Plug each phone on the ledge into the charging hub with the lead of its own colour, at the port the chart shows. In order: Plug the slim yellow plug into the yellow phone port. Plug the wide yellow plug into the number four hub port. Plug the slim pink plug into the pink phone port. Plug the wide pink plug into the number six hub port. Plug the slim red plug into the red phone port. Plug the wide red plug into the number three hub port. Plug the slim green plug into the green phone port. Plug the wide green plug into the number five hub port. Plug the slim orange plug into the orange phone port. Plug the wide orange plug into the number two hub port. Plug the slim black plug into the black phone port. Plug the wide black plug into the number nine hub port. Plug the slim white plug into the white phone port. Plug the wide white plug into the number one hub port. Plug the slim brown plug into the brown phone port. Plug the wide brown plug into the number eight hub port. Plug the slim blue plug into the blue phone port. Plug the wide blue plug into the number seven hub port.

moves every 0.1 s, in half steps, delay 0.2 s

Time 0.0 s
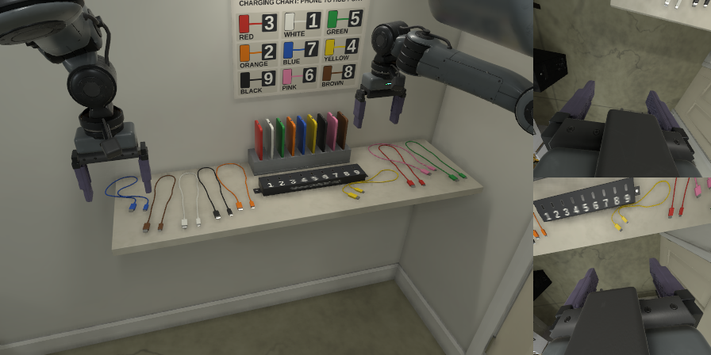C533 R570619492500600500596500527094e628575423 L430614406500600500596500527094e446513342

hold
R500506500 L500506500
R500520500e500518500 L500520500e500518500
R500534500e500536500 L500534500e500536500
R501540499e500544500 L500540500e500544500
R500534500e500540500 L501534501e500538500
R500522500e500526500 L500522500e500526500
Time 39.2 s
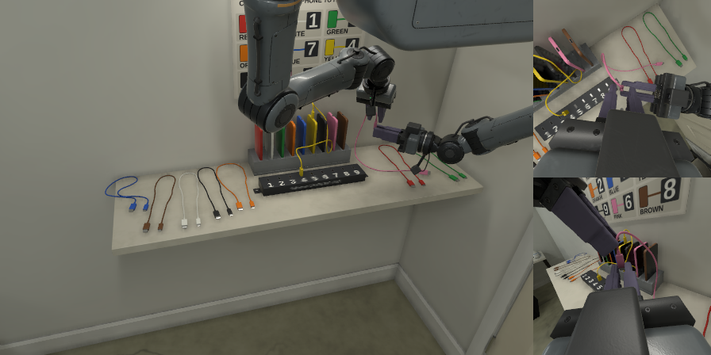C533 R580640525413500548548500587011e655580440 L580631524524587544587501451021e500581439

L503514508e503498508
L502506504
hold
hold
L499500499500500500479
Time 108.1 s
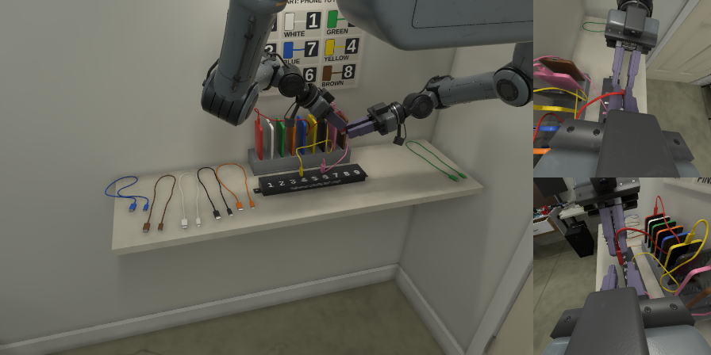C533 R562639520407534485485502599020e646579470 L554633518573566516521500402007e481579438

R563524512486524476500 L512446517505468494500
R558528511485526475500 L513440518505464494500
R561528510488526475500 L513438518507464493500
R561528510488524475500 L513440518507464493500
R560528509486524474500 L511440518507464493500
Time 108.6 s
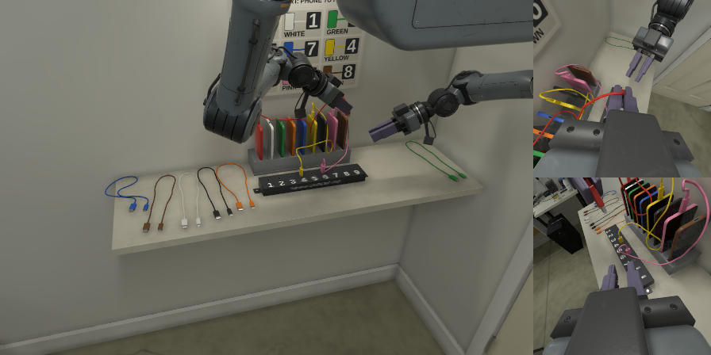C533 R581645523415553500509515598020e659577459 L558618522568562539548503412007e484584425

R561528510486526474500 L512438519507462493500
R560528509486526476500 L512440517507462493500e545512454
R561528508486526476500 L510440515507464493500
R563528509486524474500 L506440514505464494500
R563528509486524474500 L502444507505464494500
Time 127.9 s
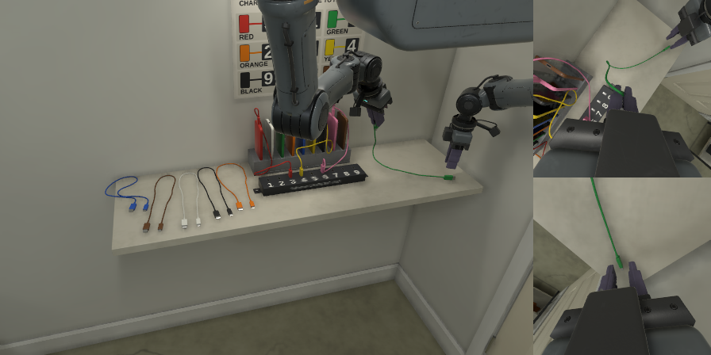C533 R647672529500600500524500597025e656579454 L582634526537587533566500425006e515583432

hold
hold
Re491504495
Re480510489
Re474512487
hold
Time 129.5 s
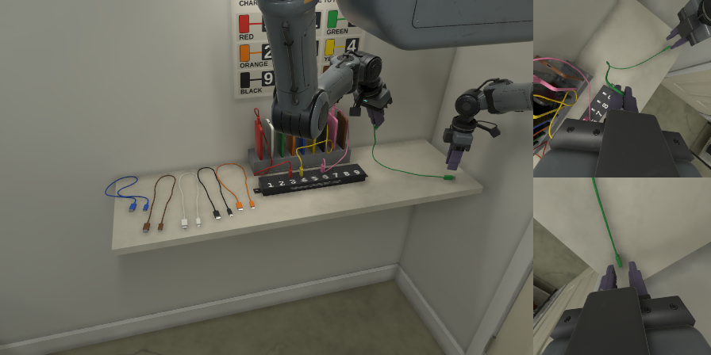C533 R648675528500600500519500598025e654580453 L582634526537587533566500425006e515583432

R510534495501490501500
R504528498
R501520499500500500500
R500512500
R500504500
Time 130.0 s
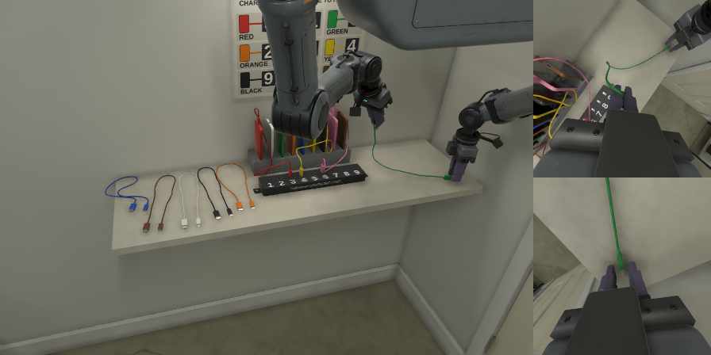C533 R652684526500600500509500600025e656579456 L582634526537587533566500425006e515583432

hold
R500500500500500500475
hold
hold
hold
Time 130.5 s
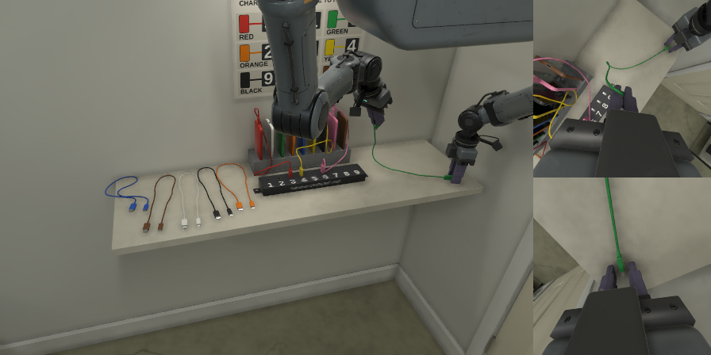C533 R652685526500600500509500600025e656579456 L582634526537587533566500425006e515583432

hold
hold
R500496500
R500482500
R497462500499500501500 L497500500
R479440499499498510500 L486498498501494499500
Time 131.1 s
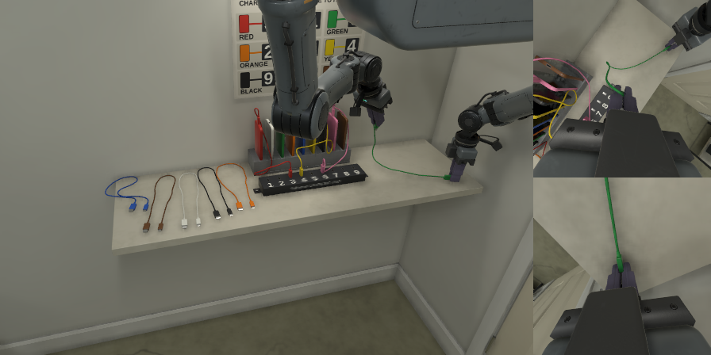C533 R652684526500600500509500600007e656579455 L582634526537587533566500425006e515583432

R456428497499496518500 L469496495501486499500
R436442495497494527500e470514497 L446496494503474500500
R422462496496494534500e462514511 L428494493504466498500
R415470497497492538500e467510521 L420492489504464498500
R416470496497492538500 L419490490504464498500
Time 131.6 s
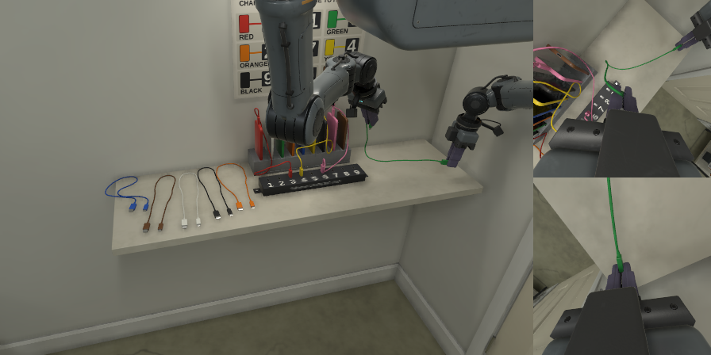C533 R641669526484599499506502600007e651582453 L573633525533586539576501435006e508586424

R416468496497492538500e490500526 L419492490504462498500
R415468497497492538500e507492525 L418492489504462498500
R415468497497494538500e521486525 L418492489504462498500
R416466496497494538500e526484524 L418492492504462498500
R418466495497492538500e521488525 L418494492504462498500
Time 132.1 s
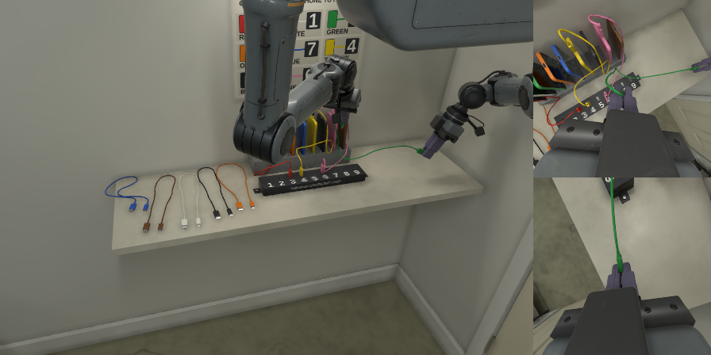C533 R616659525448586495497504600007e650581459 L548630522517583553595501469006e494587414

R419466496497492538500e509490525 L418494495503462500500
R419466496497494538500e500492527 L418496509500462500500
R421464497497494538500e494494527 L420498527499464499500
R421464497500492538500e488494530 L430504552496466499500
R421464497500492538500e483494533 L439508574493470499500
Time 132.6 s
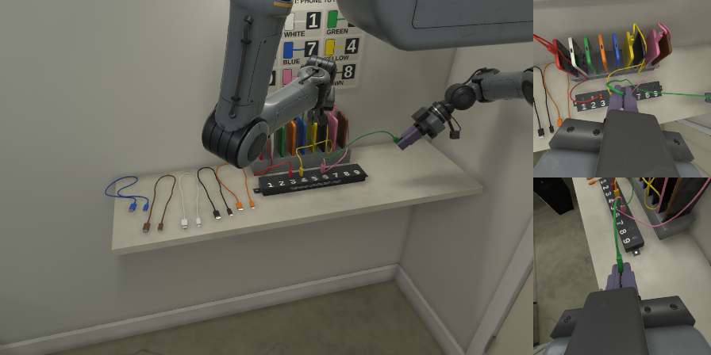C533 R595651523425565489490504599007e652578465 L528629522500582557600500501006e485585412

R423464497499494537500e479494538 L454508582492476500500
R429466497498494534500e477494539 L466510572490482499500
R443474496498494528500e481492535 L478508550493486499500
R463482499499496518500e488494527 L488504530497492500500
R483492498e493496513 L495502512
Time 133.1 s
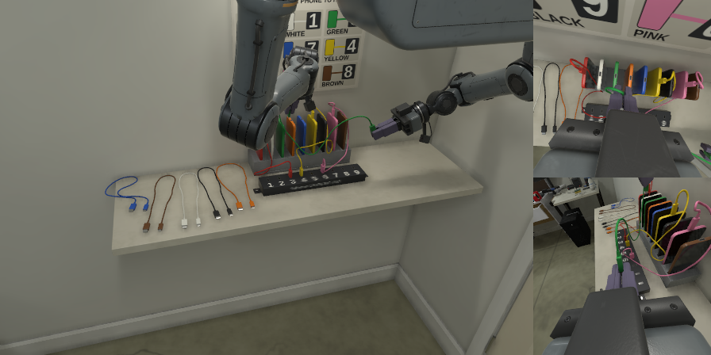C533 R575641523408536483482500598007e647577475 L514631541488586549597499525006e493584429

R496498499500500503500e497498503
hold
hold
hold
hold
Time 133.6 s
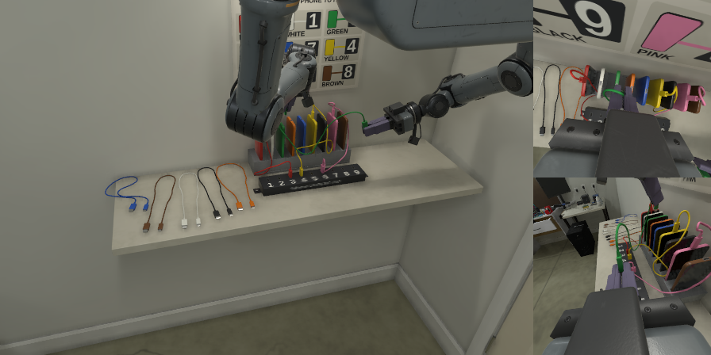C533 R571640522406530482481500598007e646576477 L513632543487586548596500527006e493584431

R500500500
L499502501
L496508502
L492514500
L487522499
L487522502
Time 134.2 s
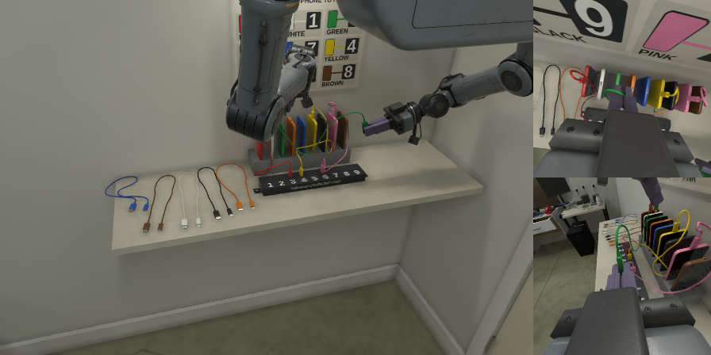C533 R571640522406531482481500598007e646576477 L512634544487586548596500527006e494584431

L490514507
L495506512
L495502512499500499500
L497502509
L497504503
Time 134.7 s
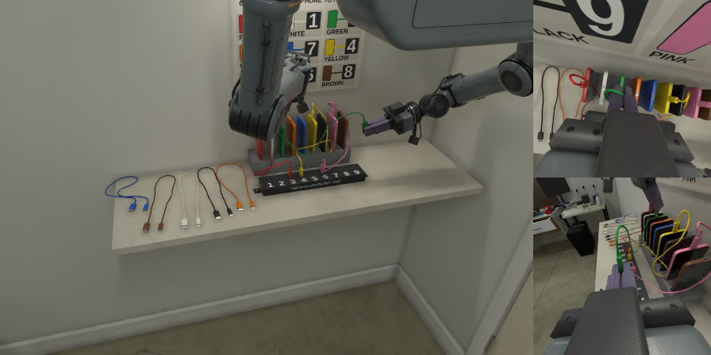C533 R571640522406531482481500598007e646576477 L510637545487587548596500527006e495584432

L500506500
L500506500
L500506500
L500508500
L499510499
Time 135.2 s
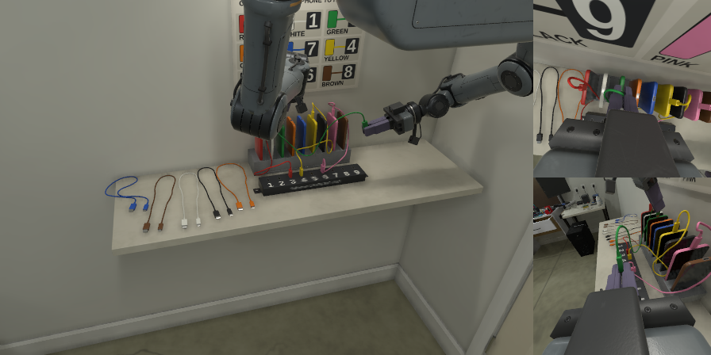C533 R571640522406530482481500598007e646576477 L509638546487587548596499527006e495584432

L499512499
L499512499
L500512497
hold
hold
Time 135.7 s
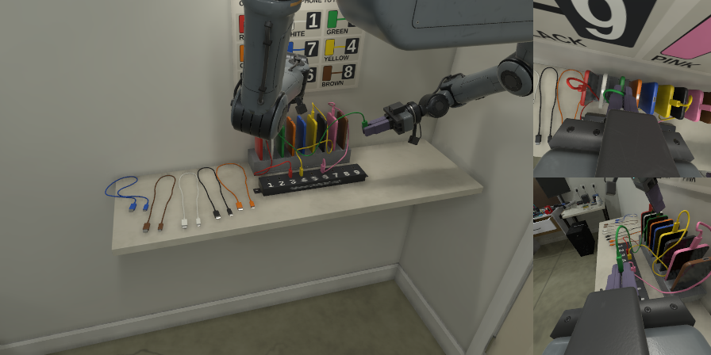C533 R571640522406530482481500598007e646576477 L509639546487587548596499527006e496584432

L497514497
L497516497
L500518497
L500516497
hold
L498514496
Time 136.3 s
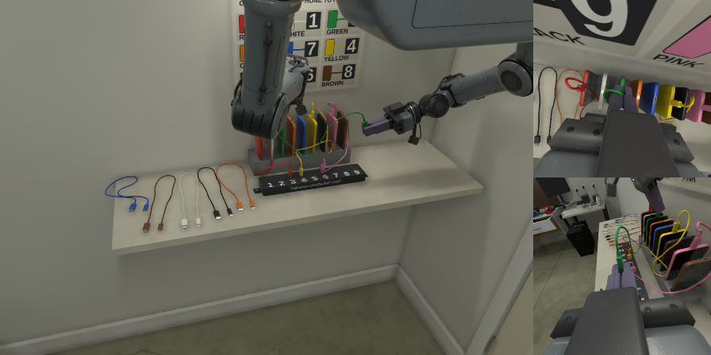C533 R571640522406530482481500598007e646576477 L509640546487586549596499527006e496584432

L500508497
L500504497
hold
hold
L501504499499500501515
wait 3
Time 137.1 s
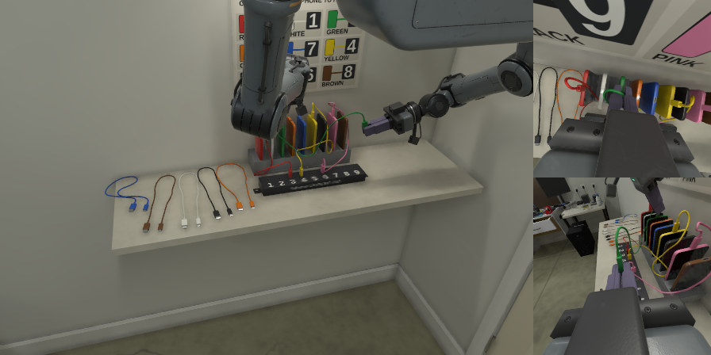C533 R571640522406530482481500598007e646576477 L509640546486586548596500527006e495584433

hold
L499498501
L500490494
L504476487
L509466470501502499500
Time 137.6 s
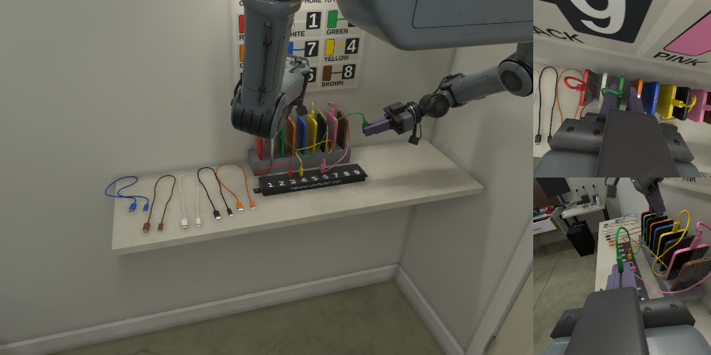C533 R571640522406531482481500598007e646576477 L509639546487587548596500527021e495584432

L514460450503508500500
L520466426507514501500
L525476411510520501500
L532484415510526501500
L539486435511532500500
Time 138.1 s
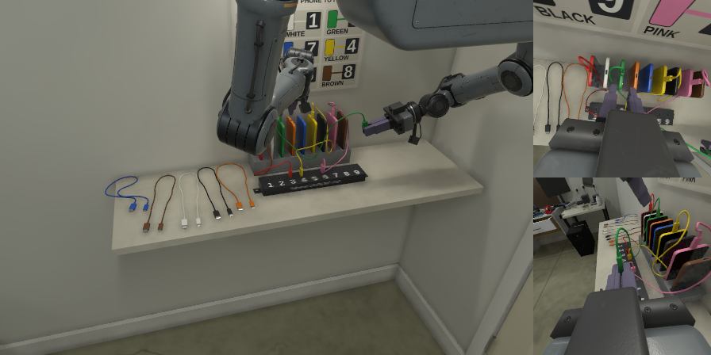C533 R571640522407530482481500598007e646576477 L515630527493584554599499515021e488586416

L542490460510536498500
L543494477507536498500
L542494487506538497500e517502472
L542496493507538495500
L541498500507538495500
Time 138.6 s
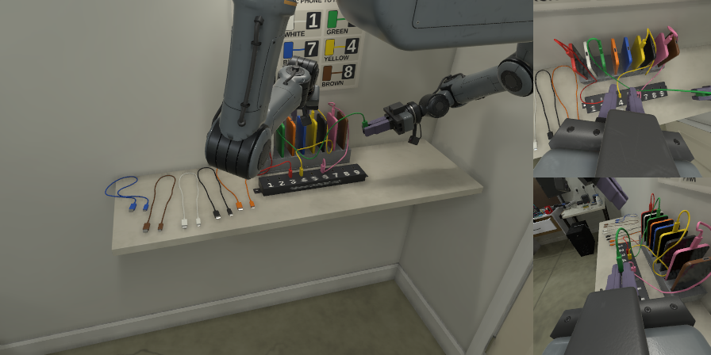C533 R571640522406531482481500598007e646576477 L525627519511580559599498484021e488586401

L541498503504538496500
L541498506504536496500
L540498504504536496500
L541498503504538496500
L540496504504538496500
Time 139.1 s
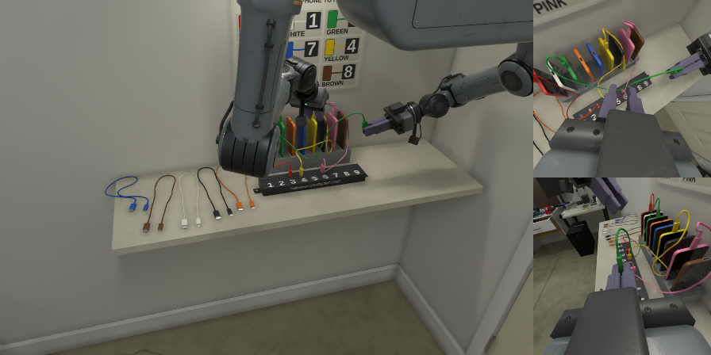C533 R571640522406531482481500598007e646576477 L537627519535576555587496451021e492587405

L541496506504538496500
L540498504504536496500
L538498503504536496500
L540498501504538496500
L538496503506538497500
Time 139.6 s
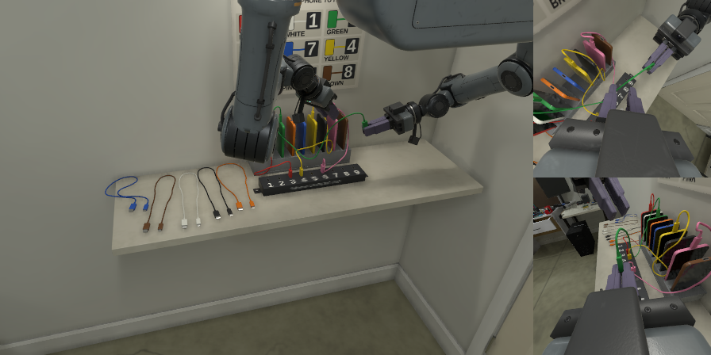C533 R571640522406530482481500598007e646576477 L548626520555572542564496423021e491586418

L538498503506538497500
L540498501504536496500
L541500503504536496500
L545508504503534497500
L550518505503528497500
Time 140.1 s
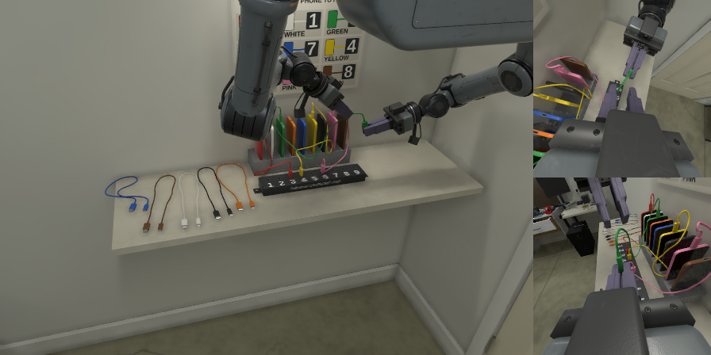C533 R571640522406530482481500598007e646576477 L559626521570568523533499406021e491583434

L547524505503518497500
L538528506
L528524505501502501500
L521518503
L513512501
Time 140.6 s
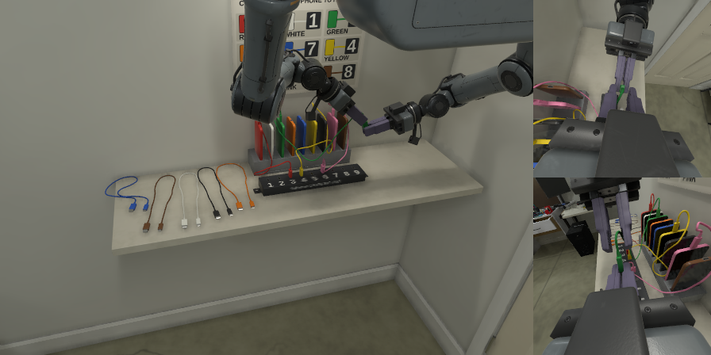C533 R571640522406530482481500598007e646576477 L570632522573567514519500402021e496580443

L504506501
hold
hold
L500500500500500500479
hold
hold
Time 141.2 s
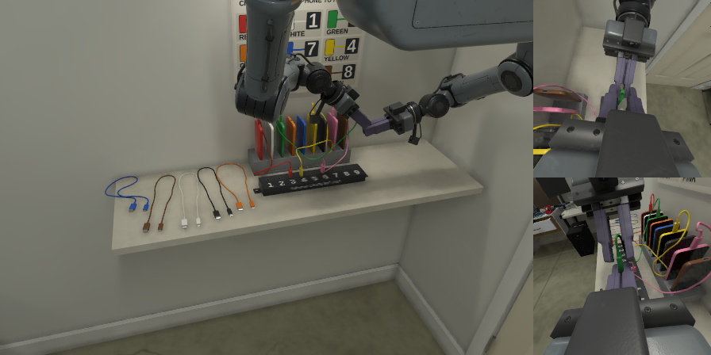C533 R571640522406530482481500598007e646576477 L572633523573567514519500402021e497580443

hold
hold
hold
hold
hold
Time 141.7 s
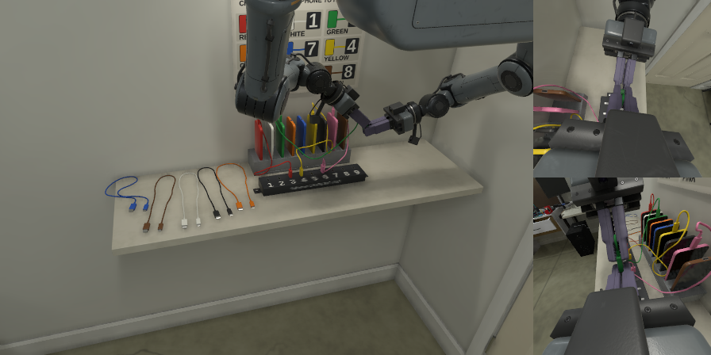C533 R571640522406530482481500598007e646576477 L572633522573567514519500402007e497580443

hold
hold
hold
hold
R500500500500500500519
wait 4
L500500500
R510498501
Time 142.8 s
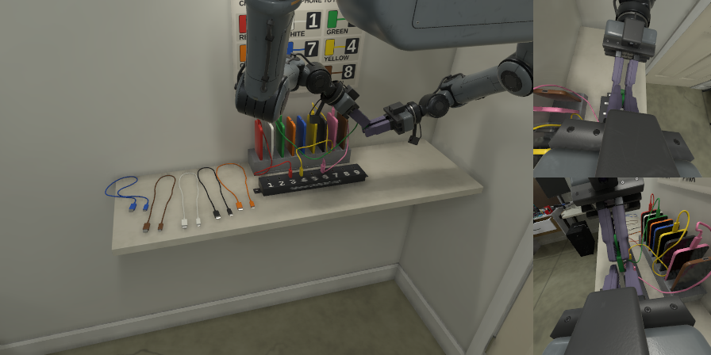C533 R571640522406530482481500598026e646576477 L572633523573567514519500402007e497580443

R526492505e523490505
R536488506500508497500e546494480 L497500500499496499500
R536484506497520494500e559504437 L494500500497490500500
R525486496494530492500e559508410 L487504493497482503500
R514488494495534490500e549506401 L480504489497472503500
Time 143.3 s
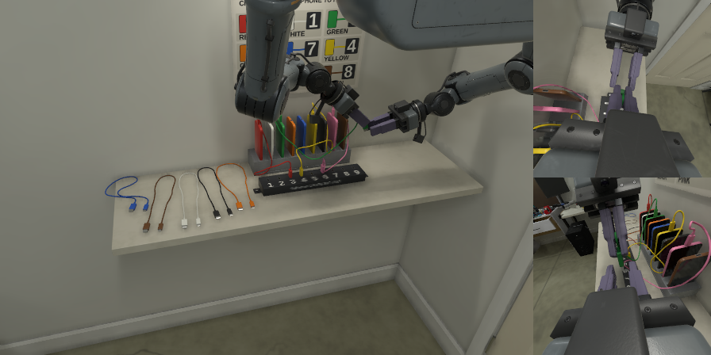C533 R577638524406532486485500599026e654576471 L571633523573567515521499402007e497580442

R505490494497536492500e530508400 L474504490496466504500
R500492494497536492500 L473504491496464504500
R500492494498536490500 L473502491494462503500e509518429
R500494494498536490500 L471502490494462503500e512514429
R501494493495536490500 L473504488496464504500
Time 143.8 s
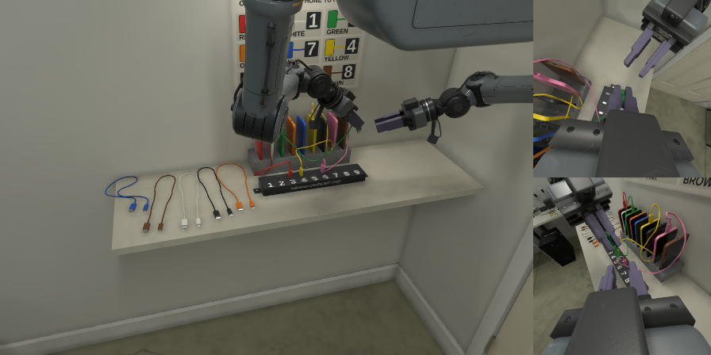C533 R579634522411541518521504598026e661578444 L564634520562570534551496414007e497586424

R500494492495536490500 L471504490496464504500
R500494492497536492500 L471504490497464503500
R501494493497536492500 L471504490497462503500
R503494491497536489500 L471504490496462504500
R503494491497536489500 L470504488496464504500
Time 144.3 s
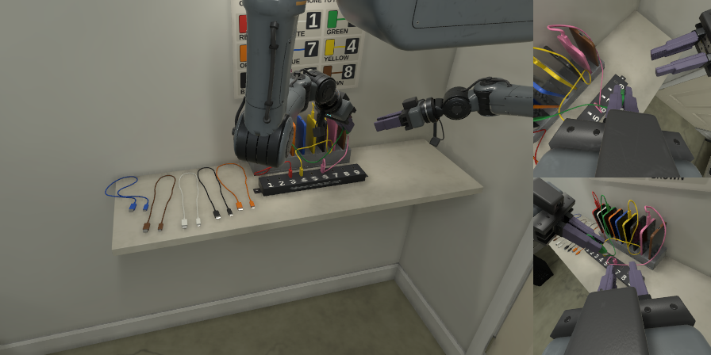C533 R580633520424549542550505586026e655578421 L557635518547573549575495434007e498587408

R501494490497536492500 L470506488496464504500
R501494490497534492500 L470506488496462504500
R503494491497530492500 L471508490495462506500
R503496494498522493500 L471510490495464506500
R500498497498512496500 L470514491494464503500
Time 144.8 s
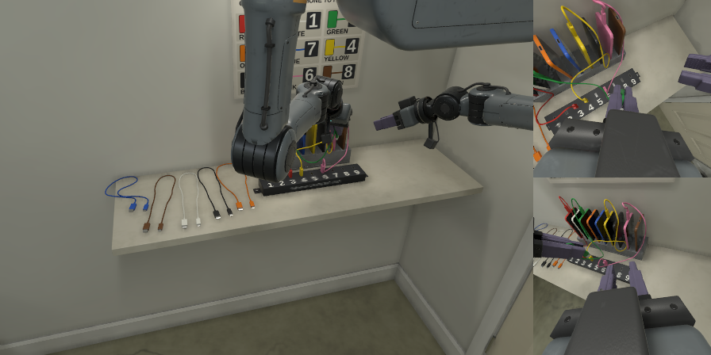C533 R581631517446557561576502565026e641576403 L549636514525577558593496465007e498587400

R501498499500506497500 L471518493494464503500
L473524497493464505500
R500500500 L472530498493462505500
L475546507492464503500
L481568515490468502500
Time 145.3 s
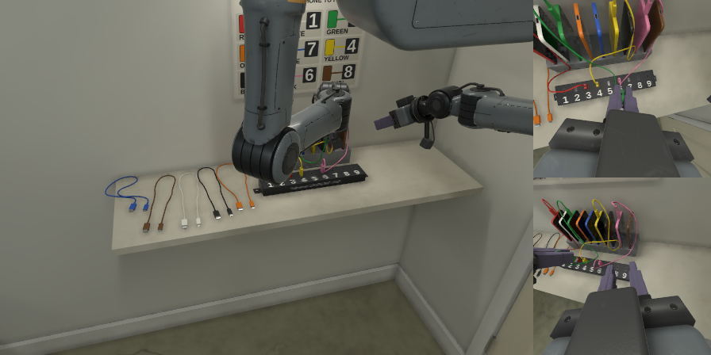C533 R581631517453559565581500558026e637575399 L541642512502581558600498499007e501587402

L484578523492472500500
L490576526490480499500
L494562521493486499500
L496540513496492499500
L499520504497496500500
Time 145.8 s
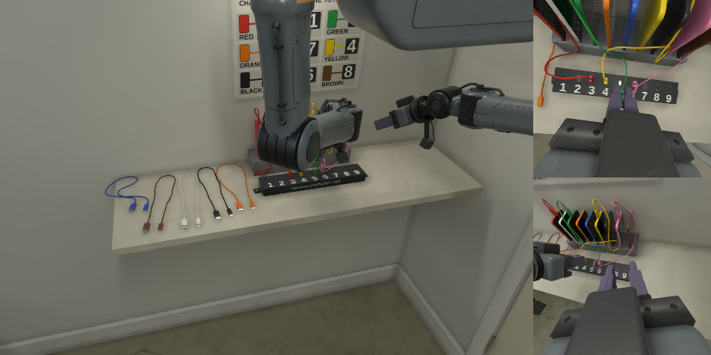C533 R581631517453559566581500558026e637575399 L536660517488586549597500524007e512587413

hold
hold
hold
L499502499
hold
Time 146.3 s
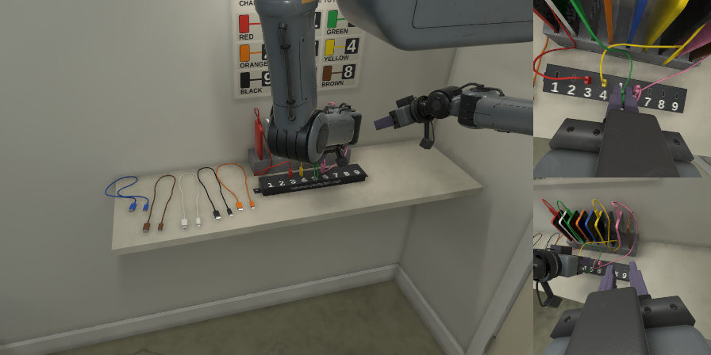C533 R581631517453559565581500558026e637575399 L536664518486587548596500527007e513587415

hold
hold
L500508503
L499516504
L497524506
L496526507
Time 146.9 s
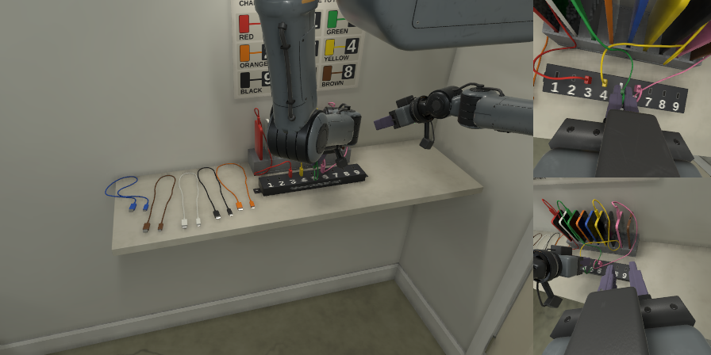C533 R581631517453559565581500559026e637575399 L536666519486587548596500527007e514587416

L498516511
L498506511
L499504507
L499504501
L500504500
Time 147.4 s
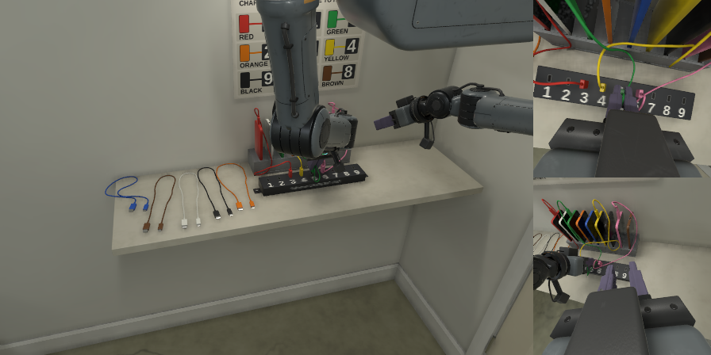C533 R581631517453559566581500558026e637575399 L535670521486587548596500527007e515586419

L499504501
L499504501
hold
L497504503
hold
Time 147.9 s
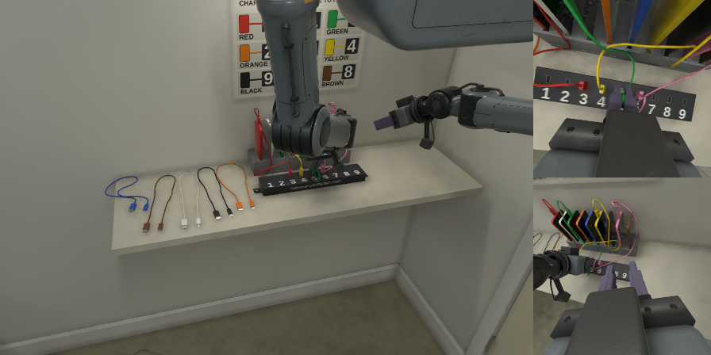C533 R581631517453559565581500559026e637575399 L535671521486587548596500527007e515586420

L496504504
hold
L497508503
L497508500
L497510497500500500500
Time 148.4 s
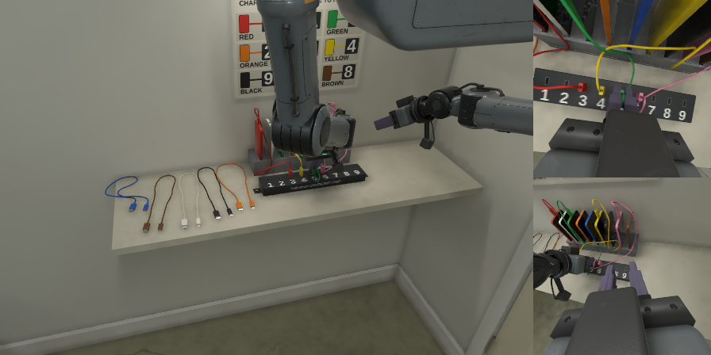C533 R581631517453559566581500558026e637575399 L535671522487587548596500527007e515586420

L497512497
hold
L497510497
hold
hold
L497512497
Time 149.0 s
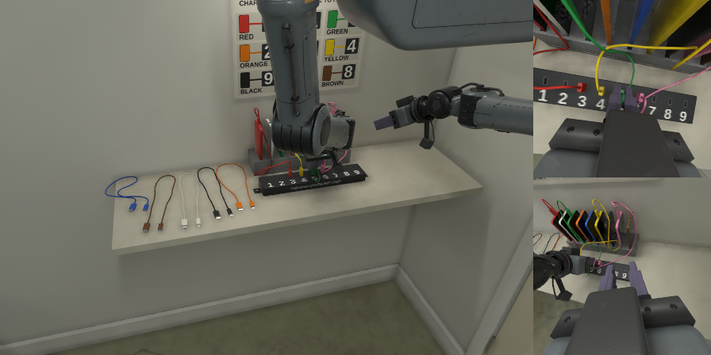C533 R581631517453559566581500559026e637575399 L535672522487586548596499527007e515586420

L497516497
L498520496
L498518496
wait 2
L498510496
L498506496
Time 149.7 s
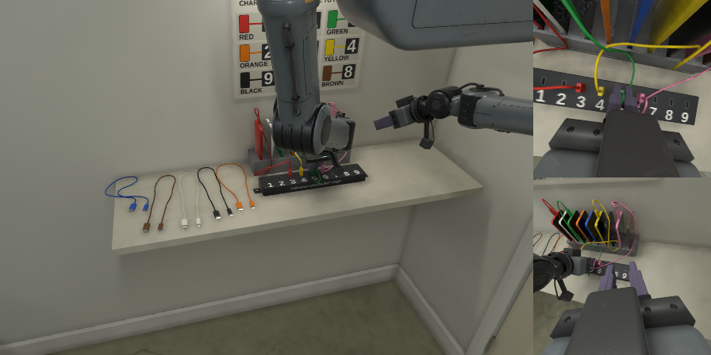C533 R581631517453559566581500558026e637575399 L535673522487586549596500527007e515586421

L500504497
hold
hold
L500504497497500500514
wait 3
L500502500500500500500
L500500500
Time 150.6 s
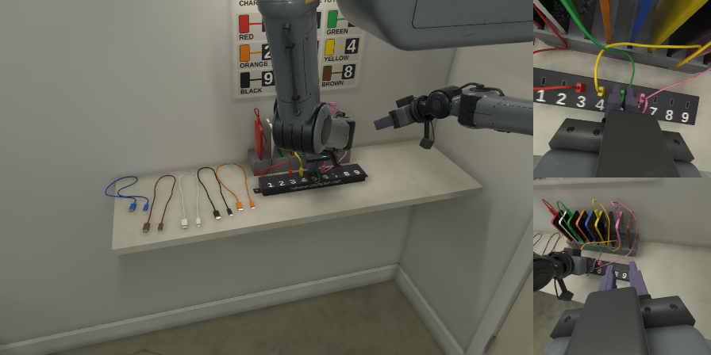C533 R581631517453559565581500559026e637575399 L535674522486587548596500527021e515586421

L503492494
L504478487
L506458479500502500500
L506438473503506500500
L507422469507512501500e461508448
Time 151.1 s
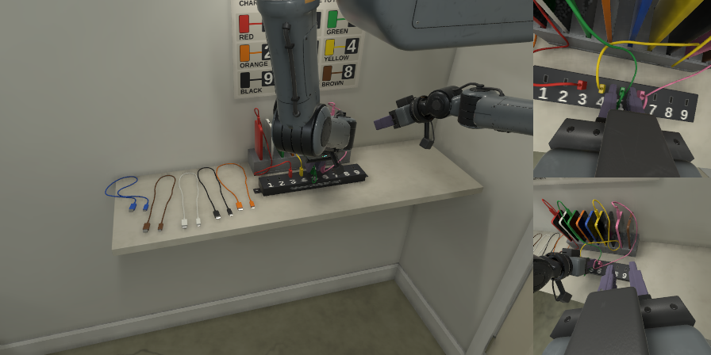C533 R581631517453559565581500559026e637575399 L535670520486587548596500527021e514586417

L509408470509516503500
L502402469511520502500
L492402468516522501500
L469418463520520502500
L442438460527518503500
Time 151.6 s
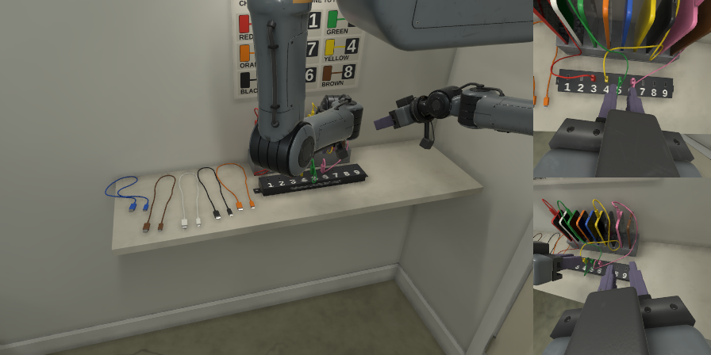C533 R581631517453559565581500559026e637575399 L537646511493582556599499513021e501587401

L422458458531518502500
L414470458533516500500e382450418
L424478465528514499500
L445486477523510499500
L470492486514506499500
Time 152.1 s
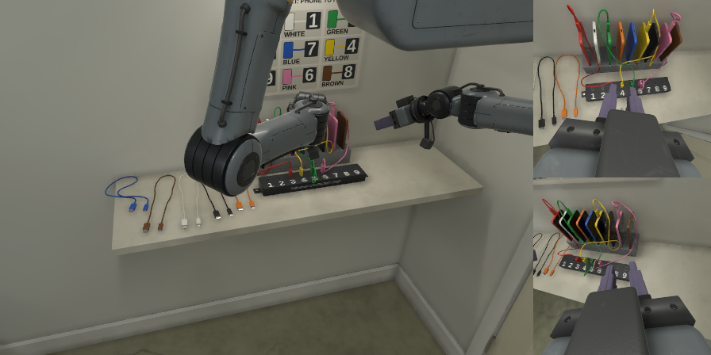C533 R581631517453559565581500559026e637575399 L519632500503565576600500497021e474577380

hold
hold
hold
hold
hold
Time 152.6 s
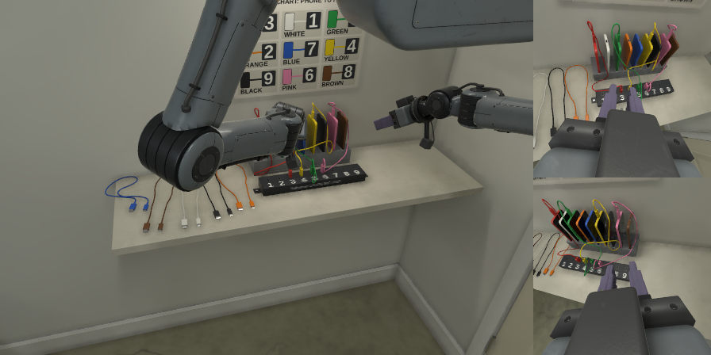C533 R581631517453559565581500559026e637575399 L513631498506559581600500493021e469574377

B499504500
B500516500
L496500499 B500532500
B500544500
B500547500
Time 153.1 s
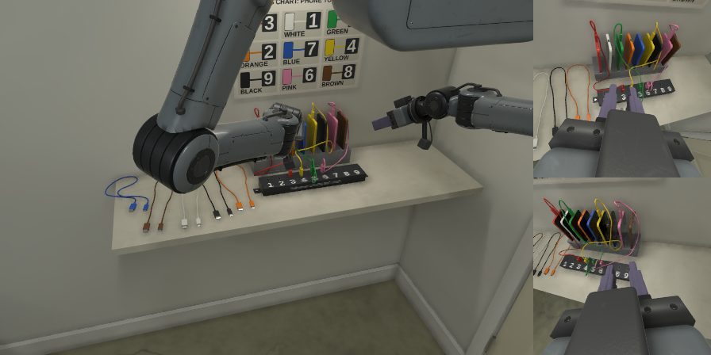C533 R572631514453559565581500559026e631575398 L504631495506559581600500493021e463574375

B501541501
B501527501
B500511500
hold
hold
